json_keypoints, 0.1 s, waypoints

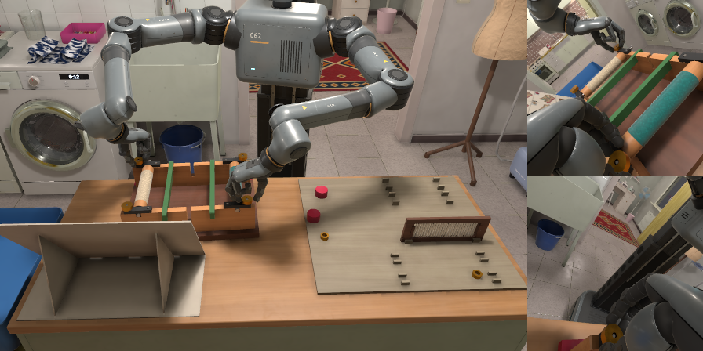R 500 -344 126, -5 1 -100, -96 28 5, 20, tips 17 29 123, 25 66 125, 6 66 124, -14 43 56. L 600 16 129, 0 -3 -100, -7 100 -3, 29, tips 17 -24 123, 26 -70 125, 6 -68 124, -14 -43 57. Base. Camera 1439 228 839, -79 -16 -60, -21 98 1
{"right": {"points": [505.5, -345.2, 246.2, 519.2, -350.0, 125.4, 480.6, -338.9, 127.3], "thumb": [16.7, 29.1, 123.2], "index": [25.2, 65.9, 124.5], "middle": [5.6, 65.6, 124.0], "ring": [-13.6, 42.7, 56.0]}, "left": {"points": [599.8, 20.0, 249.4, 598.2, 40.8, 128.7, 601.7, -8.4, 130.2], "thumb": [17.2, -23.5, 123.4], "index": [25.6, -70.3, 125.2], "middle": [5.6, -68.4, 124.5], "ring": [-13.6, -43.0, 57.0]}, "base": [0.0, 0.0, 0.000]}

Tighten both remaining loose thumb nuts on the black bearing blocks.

{"right": {"points": [505.6, -345.4, 246.3, 512.4, -348.4, 125.9, 487.9, -341.3, 127.0], "thumb": [17.9, 41.7, 119.8], "index": [24.3, 58.0, 122.5], "middle": [5.6, 59.0, 121.3], "ring": [-13.4, 42.3, 56.2]}, "left": {"points": [598.9, 18.6, 249.2, 592.5, 41.1, 128.2, 608.1, -12.9, 130.4], "thumb": [17.1, -20.2, 123.4], "index": [26.3, -73.0, 125.2], "middle": [5.6, -71.4, 124.4], "ring": [-13.6, -42.0, 61.5]}, "base": [-0.1, 0.0, -0.001]}
